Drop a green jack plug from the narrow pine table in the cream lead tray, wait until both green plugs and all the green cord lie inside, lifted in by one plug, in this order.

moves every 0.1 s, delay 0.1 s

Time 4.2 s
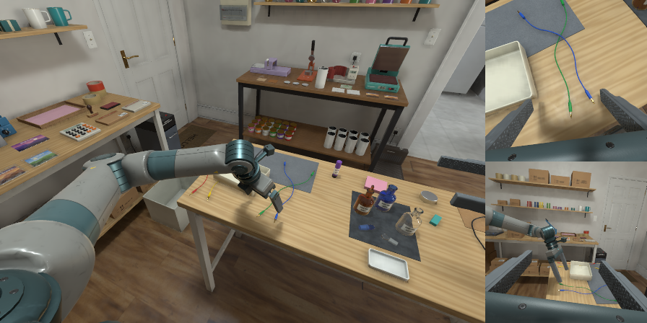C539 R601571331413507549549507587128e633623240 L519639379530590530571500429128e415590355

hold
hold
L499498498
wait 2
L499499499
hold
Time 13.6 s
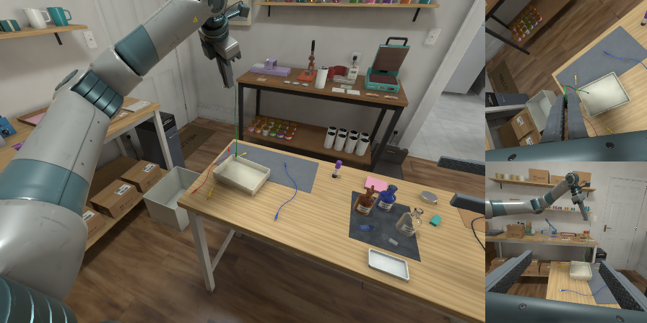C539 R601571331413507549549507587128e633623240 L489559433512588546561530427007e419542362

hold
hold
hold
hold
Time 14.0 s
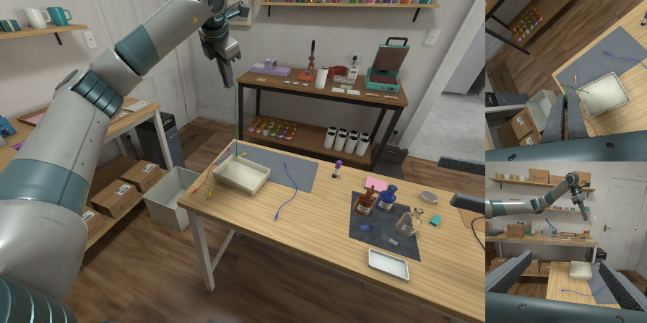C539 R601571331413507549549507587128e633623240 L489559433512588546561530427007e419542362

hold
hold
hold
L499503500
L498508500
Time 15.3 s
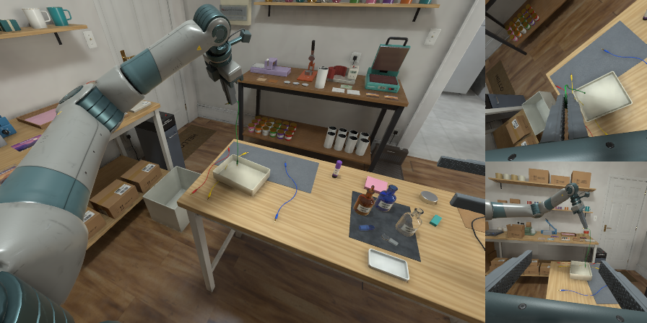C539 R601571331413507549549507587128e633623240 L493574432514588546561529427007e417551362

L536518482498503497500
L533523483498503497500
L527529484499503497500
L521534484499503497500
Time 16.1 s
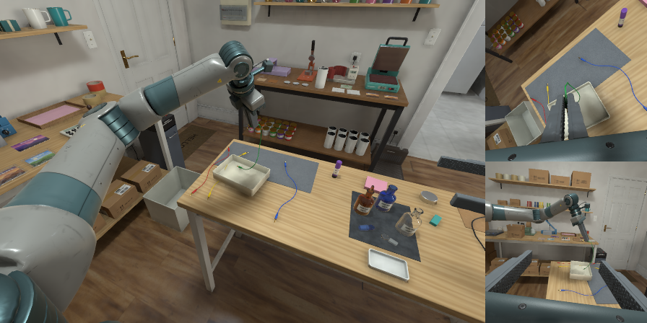C538 R600572329413507548549507587128e633624239 L509593419521588543559524423007e421563361

L487533474497507499500
L483532474497507499500
L479532477497508499500e469514487
L475531480497508499500e466512485
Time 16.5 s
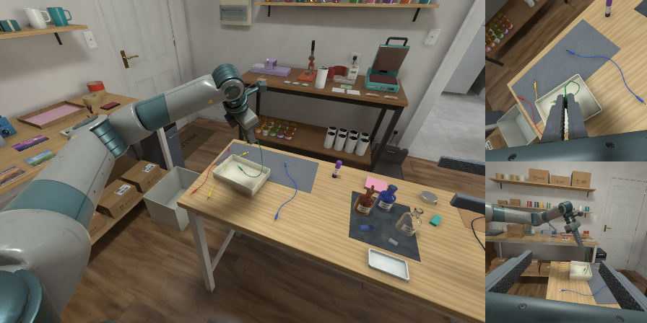C539 R601571331413507549549507587128e633623240 L508604413525589539553521418007e413568360

L470531486497508499500
L467530492497507498500
L465529500498507498500
L466528507498507498500
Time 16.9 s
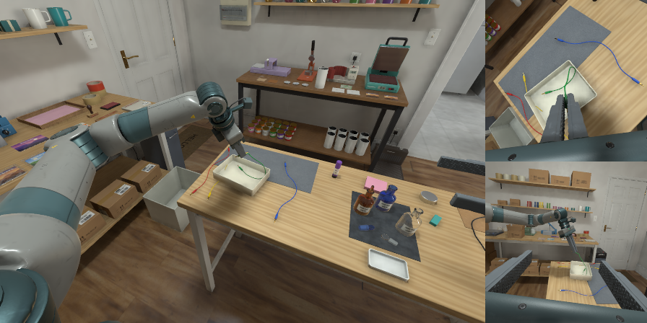C539 R601571331413507549549507587128e633623240 L497616409530589533545517412007e398573353

L468529514498507497500
L473530519497507497500
L483532522497507496500
L493534524497508496500
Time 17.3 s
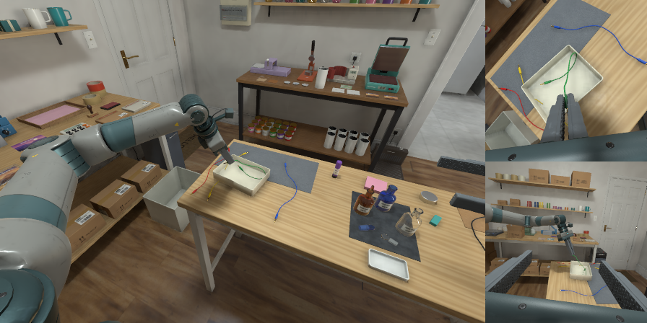C539 R601571331413507549549507587128e633623240 L488624412535589528539514409007e393575350

L503536523497508496500
L508536522497507496500
L509537519496507496500
L506537517496506497500
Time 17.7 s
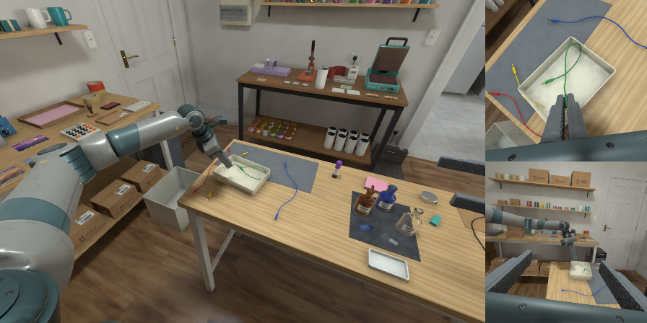C539 R601571331413507549549507587128e633623240 L488636420541589521531508405007e396580350

L500536513496506497500
L496532509497505498500
L494523506497504499500
L495516503498503499500
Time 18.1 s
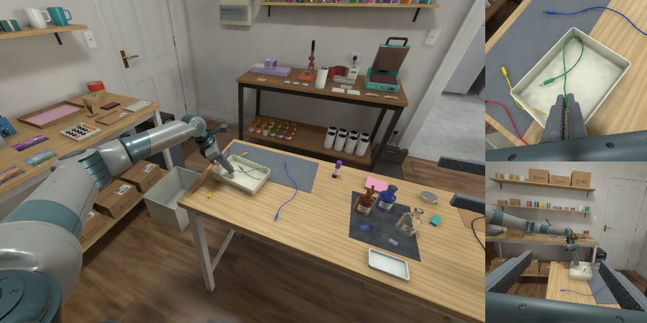C539 R601571331413507549549507587128e633623240 L488649426546588512523501403007e403587352

hold
L499503500
L499500499
hold
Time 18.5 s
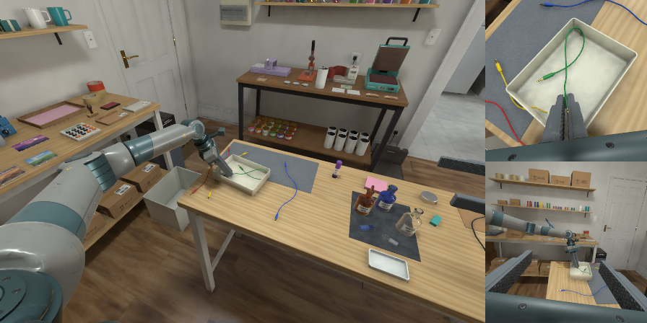C539 R601571331413507549549507587128e633623240 L487652426547588510521500402007e404587352

hold
hold
L500500499500500501500
hold
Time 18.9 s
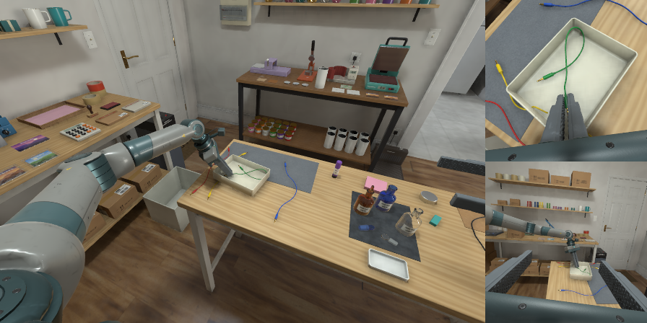C539 R601571331413507549549507587128e633623240 L487652427547588510521500402007e404588352

hold
hold
hold
hold
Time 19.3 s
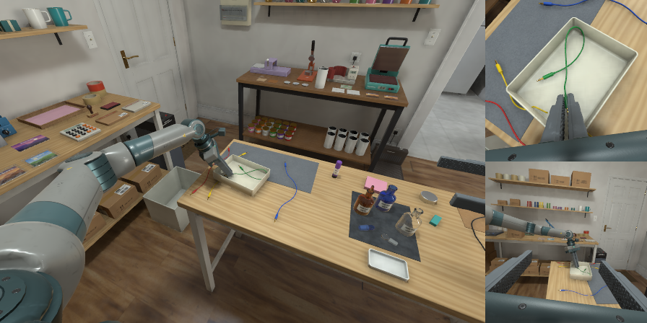C539 R601571331413507549549507587128e633623240 L487653427546588510521500402007e404587352

hold
hold
hold
hold
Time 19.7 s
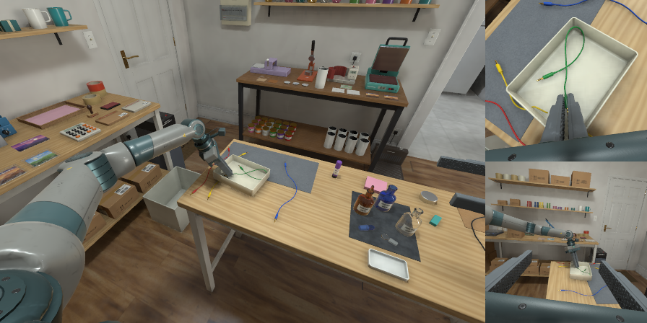C539 R601571331413507549549507587128e633623240 L487653427546588510521500402007e404587352

hold
hold
L499500499500496500500
L498500499500491500500
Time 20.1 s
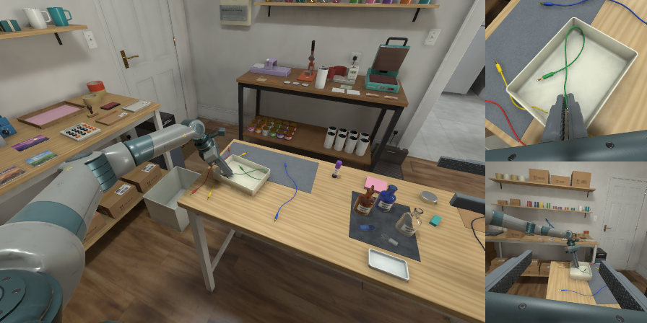C539 R601571331413507549549507587128e633623240 L487653427546588510522500402007e404587352

L497500499500485500500
L495500499500480500500
L494500500500477500500
L494500500500476500500
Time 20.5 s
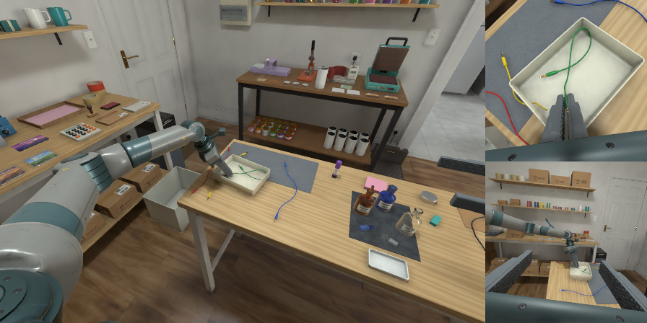C539 R601571331413507549549507587128e633623240 L486652427544588518538500407007e400587350

L494500500500476500500
L494500499500476500500
L494500499500480500500e497497500
L496500499500484500500e499499500
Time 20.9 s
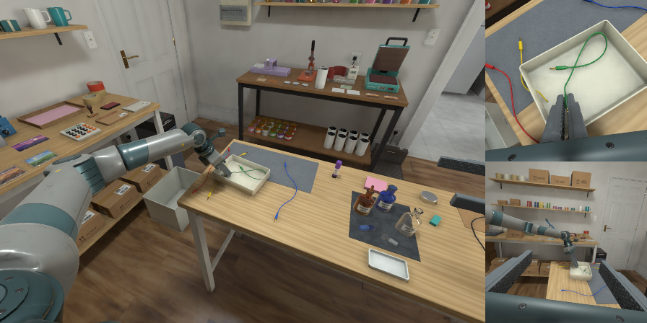C539 R601571331413507549549507587128e633623240 L485653427538588529561500421007e397587349

L497500499500490500500
hold
hold
hold
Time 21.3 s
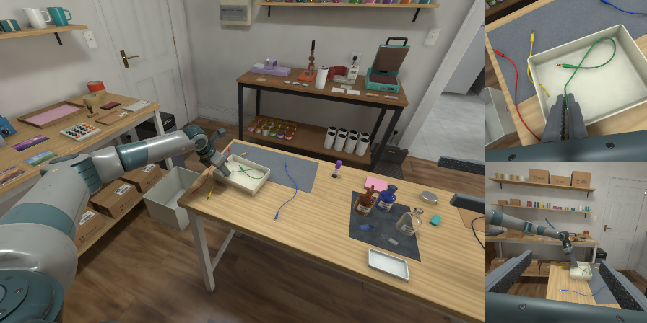C539 R601571331413507549549507587128e633623240 L484652427534588533570500428007e397586349

hold
hold
hold
L499500499
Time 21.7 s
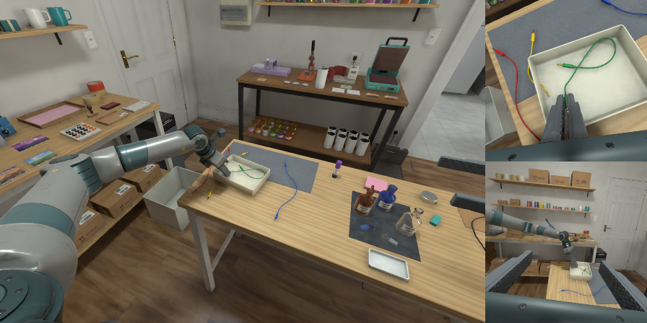C539 R601571331413507549549507587128e633623240 L484652427534588534570500428007e397586349

hold
hold
hold
L499500499499500500515
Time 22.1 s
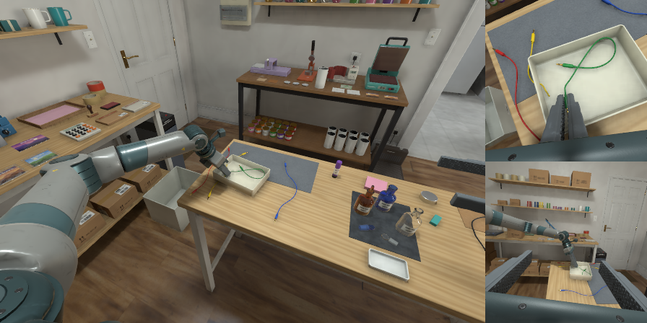C539 R601571331413507549549507587128e633623240 L484652427534588533570500428007e397586349

L499500499499500500512
hold
hold
hold
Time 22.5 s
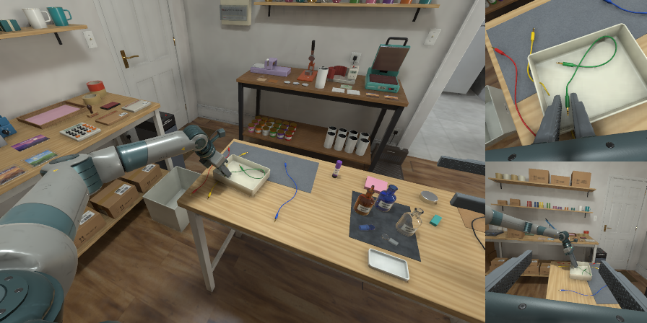C539 R601571331413507549549507587128e633623240 L484653427534588533570500428019e397586349

L500492499
L500484499
L499469498
L499455497500500500540
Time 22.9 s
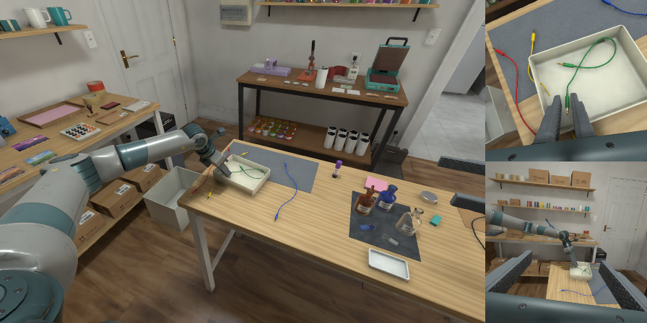C539 R601571331413507549549507587128e633623240 L484651427534588533570500428019e397586349

L498443495500500501540
L497436494500500501540
L496434491500500500540
L494435489500500500527
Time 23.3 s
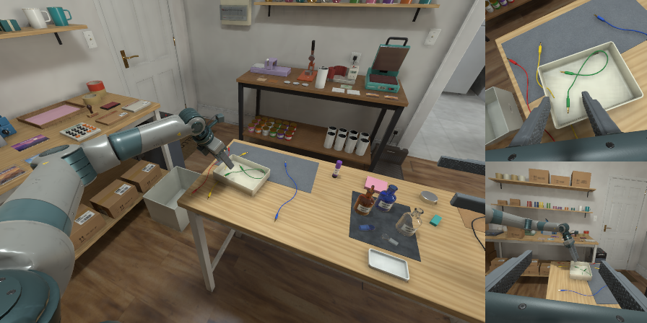C539 R601571331413507549549507587128e633623240 L483632426534588533570500428087e394577350

L493444488
L494456488
L495472492
hold
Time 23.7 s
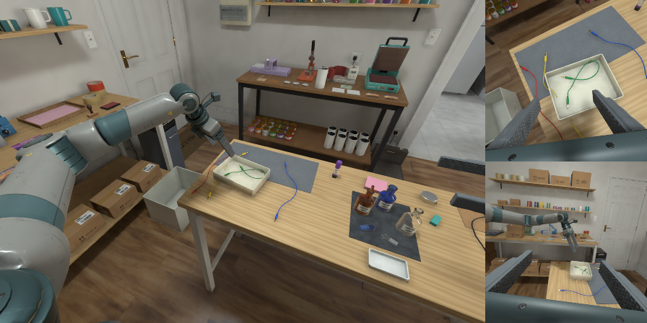C539 R601571331413507549549507587128e633623240 L481616423534588533570500429100e392572350

L499494498
hold
hold
hold
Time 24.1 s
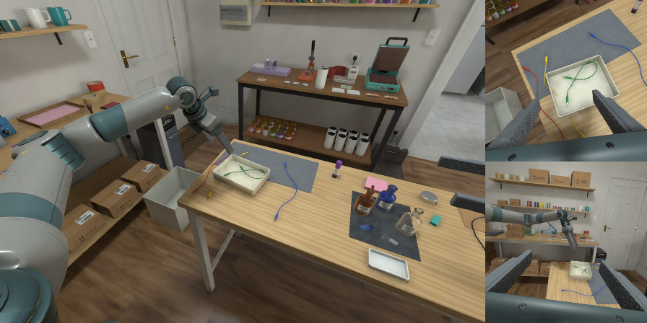C539 R601571331413507549549507587128e633623240 L481613422534588533570500428100e391571350

hold
hold
L501499498
hold
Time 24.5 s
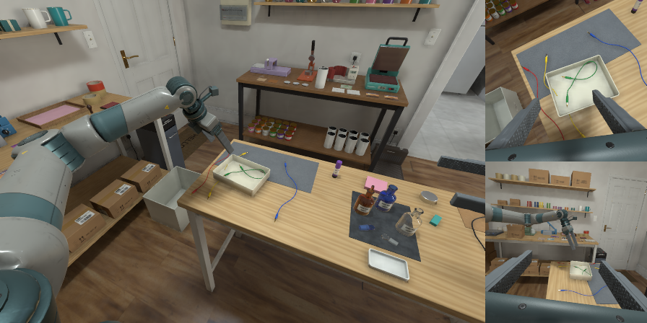C539 R601571331413507549549507587128e633623240 L481613422534588533570500428100e391571350

hold
hold
hold
hold
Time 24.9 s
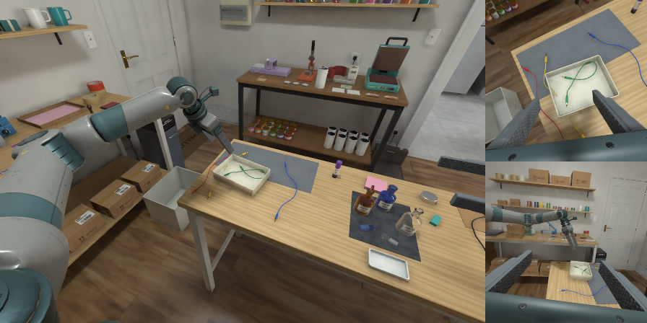C539 R601571331413507549549507587128e633623240 L481613422534588533570500428100e391571350

hold
hold
hold
hold
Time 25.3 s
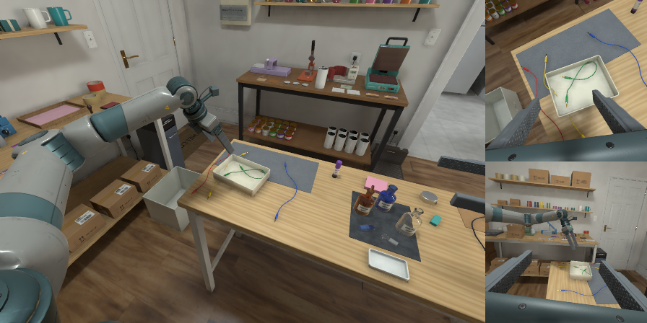C539 R601571331413507549549507587128e633623240 L481613422534588533570500428100e391571350

hold
hold
hold
hold
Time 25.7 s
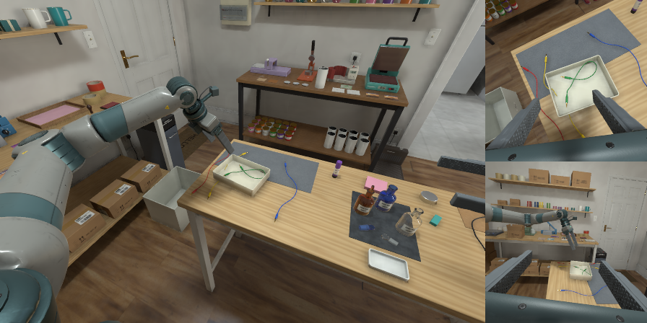C539 R601571331413507549549507587128e633623240 L481613422534588533570500428100e391571350

hold
hold
hold
hold
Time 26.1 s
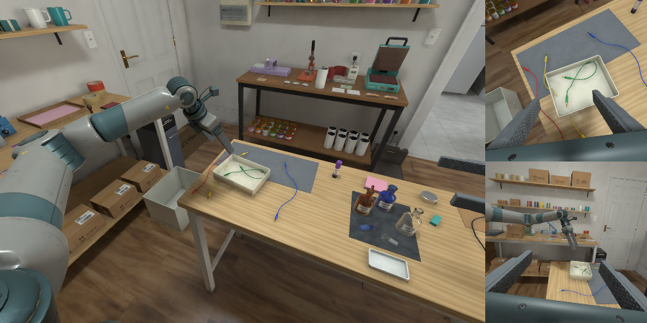C539 R601571331413507549549507587128e633623240 L481613422534588533570500428100e391571350

done
